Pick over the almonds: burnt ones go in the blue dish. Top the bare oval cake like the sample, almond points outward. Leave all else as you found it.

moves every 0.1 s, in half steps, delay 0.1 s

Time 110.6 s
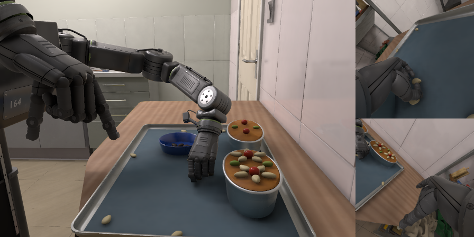C516 R465527330500600500600500493061t512489603i513589604m505536562r492533555l482533550e379504295 L508586408500600500539500592009t514475590i515445591m505464562r492467555l482467550e480523488

Lt500499500
Lt500498500i500505500
Lt500501500i500503500
Lt500500499i500502499m500500499r500500499l500500499
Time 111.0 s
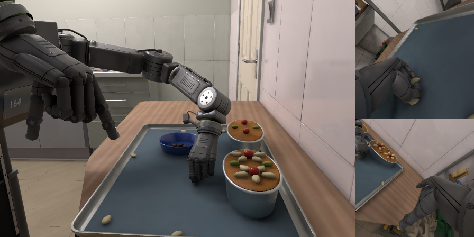C516 R465527330500600500600500493061t512489603i513589604m505536562r492533555l482533550e379504295 L508587408500600500539500592005t514474591i515450592m505464562r492467555l482467550e480523488

Lt500499499m500500498r500500498l500500498
L499498504t501497499i501502499m500500497
L498486502m500500497r500500498l501500498
L499472504500498500500r500500498
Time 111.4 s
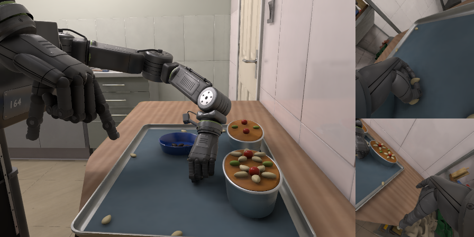C516 R465527330500600500600500493061t512489603i513589604m505536562r492533555l482533550e379504295 L508586409500600500539500592005t515474590i516450591m505464560r492467553l482467548e479523488

L507452515500488500500m500500498l500499498
L518436531500476500500t500497499i500503499r500499498e499458539
L535430559500458500500e491454563
L552432584498444500500e484452578
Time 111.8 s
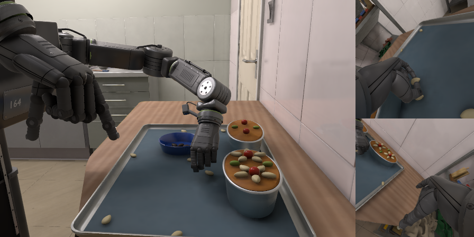C516 R465527330500600500600500493061t512489603i513589604m505536562r492533555l482533550e379504295 L511578412500600501528499596004t515474590i516451592m505464558r492466551l482466546e479517494

L563444602498432500500e477454586
L567456610498424500500
L567466612500420500500
L567470610500418500500
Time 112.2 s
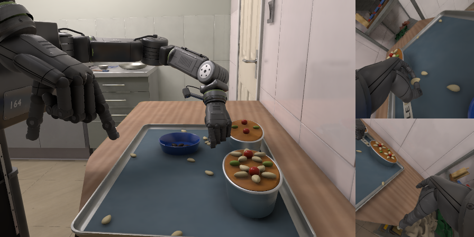C516 R465527331500600500600500493061t512489603i513589604m505536562r492533555l482533550e379504295 L520571427500600500494500600004t515474590i515451592m505464558r492466551l482466546e476512505

L566476608500420500500
L566480608500420500500e470466548
L569482613500420500500
L574482617500420500500
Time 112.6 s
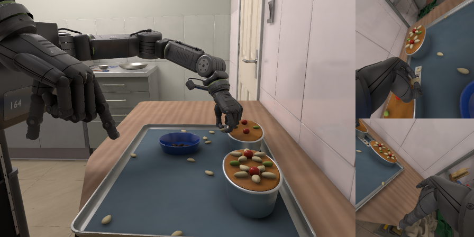C516 R465527331500600500600500493061t512489603i513589604m505536562r492533555l482533550e379504295 L532567444500600500450500587004t515474590i515451592m505464558r492466551l482466546e471507515

L571486611500430500500
L563492602502442500500
L549500580502458500500
L533508557502472500500
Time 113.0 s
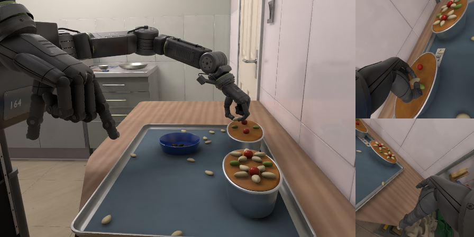C516 R465527331500600500600500493061t512489603i513589604m505536562r492533555l482533550e379504295 L543565462499600499421500562004t515474590i515451592m505464558r492466551l482466546e467504520

L518508531502484498500e502498498
hold
hold
hold
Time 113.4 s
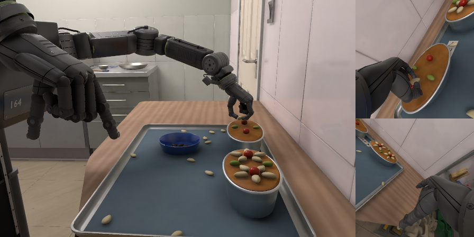C516 R465527331500600500600500493061t512489603i513589604m505536562r492533555l482533550e379504295 L547566468500600500416500554004t515474590i515451592m505464558r492466551l482466546e467503521

hold
hold
L498508500500494500500
L496518499500490500500
L496526499500488500500
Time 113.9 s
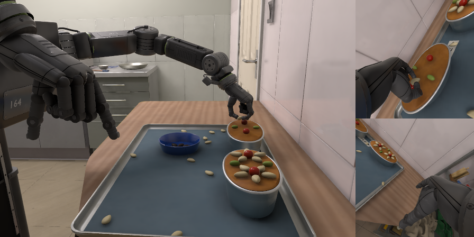C516 R465527331500600500600500493061t512489603i513589604m505536562r492533555l482533550e379504295 L547566468500600500415500553004t515474590i515451592m505464558r492466551l482466546e467503521

L496526499t500498499i500502499
L498520498500494500500t500499500i500501500
L498514500t500501500i500499500
L498508500t500501500
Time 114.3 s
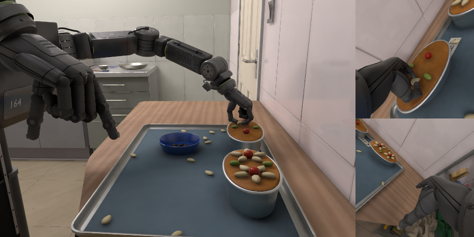C516 R465527331500600500600500493061t512489603i513589604m505536562r492533555l482533550e379504295 L546570467500600500413500549004t515474590i515451592m505464558r492466551l482466546e468504520

Lt500502500i500498500
Lt500503500i500497500
L498496500t500504500i500496500
L496486501t500502500i500496500
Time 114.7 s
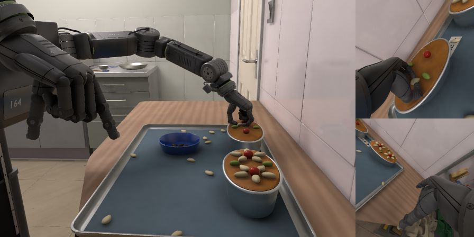C516 R465527331500600500600500493061t512489603i513589604m505536562r492533555l482533550e379504295 L546572467500600500412500548008t515476590i515449592m505464558r492466551l482466546e468505520

L489474498500504500500
L462470493500512500500t500499500i499498500m500500502r500500502l500500501
L430474482500522500500m500500503r500501502e470484536
L393484473500536500500m500500504r500501504e458486548
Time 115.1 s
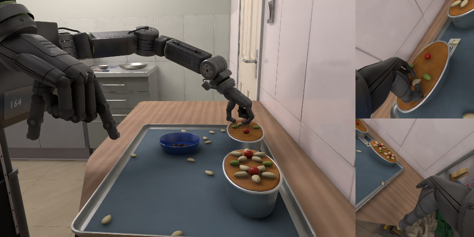C516 R466527331500600500600500493061t512489603i513589604m505536562r492533555l482533550e379504295 L545569467500600500413500550012t514478590i515445592m505464558r492466551l482466546e467504521

L368494465498550500500t500502500i500497500r500500502l500500501e454496551
L351504462498562502500r500500502l500501503e450504552
L342508460498570502500i500498500
L340512458500576502500
